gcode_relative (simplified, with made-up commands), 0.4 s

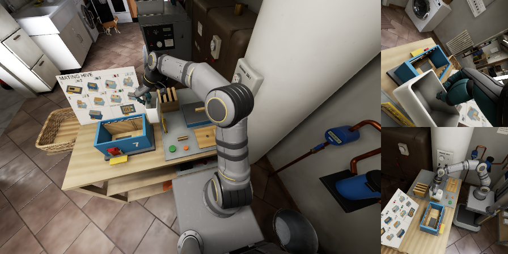R 502 234 253, 17 -6 -98, 1 100 -6, 0, tips 13 34 104, 17 44 105, 5 43 104. Base. Camera 10 142 694, 56 -14 -82, -24 -97 0

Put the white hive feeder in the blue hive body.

G91 G1 X-24.5 Y72.2 Z5.7 A0.3 B-0.1 C0.0 S0.0
